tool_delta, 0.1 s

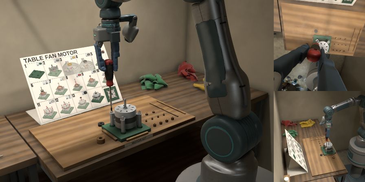R -94 310 1088, 1 100 -1, 90 0 43, 31. Base. Camera 579, -1 35 94, 100 2 0

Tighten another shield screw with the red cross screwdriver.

R492498503501500556491 B500500500
